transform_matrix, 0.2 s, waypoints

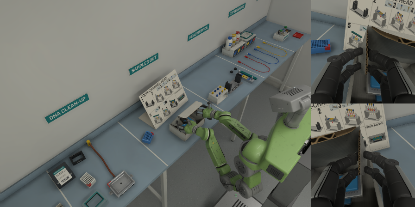R 638 -93 137, 94 2 -34, -5 -98 -18, 0, tips 18 -7 146, 18 7 146, -18 8 146, -18 -6 145. L 635 100 139, 94 0 -33, 6 -98 18, 0, tips 19 7 147, 18 -7 146, -18 -9 146, -18 5 145. Base. Camera -82 919 1429, 54 -46 -71, -68 -73 -5
right matrix: 0.334 -0.048 0.941 0.638 -0.188 -0.982 0.017 -0.093 0.924 -0.183 -0.337 0.137; gripper: 0.000; thumb: 0.018 -0.007 0.146; index: 0.018 0.007 0.146; middle: -0.018 0.008 0.146; ring: -0.018 -0.006 0.145
left matrix: 0.324 0.065 0.944 0.635 0.195 -0.981 0.000 0.100 0.926 0.184 -0.330 0.139; gripper: 0.000; thumb: 0.019 0.007 0.147; index: 0.018 -0.007 0.146; middle: -0.018 -0.009 0.146; ring: -0.018 0.005 0.145
base: 0.000 0.000 0.000

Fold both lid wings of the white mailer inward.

right matrix: 0.220 -0.004 0.976 0.631 -0.103 -0.994 0.019 -0.095 0.970 -0.105 -0.219 0.123; thumb: 0.018 0.005 0.141; index: 0.018 -0.008 0.139; middle: -0.018 -0.007 0.139; ring: -0.018 0.007 0.139
left matrix: 0.216 0.022 0.976 0.628 0.100 -0.995 0.000 0.103 0.971 0.098 -0.217 0.124; thumb: 0.018 -0.006 0.141; index: 0.018 0.009 0.138; middle: -0.018 0.007 0.139; ring: -0.018 -0.009 0.138
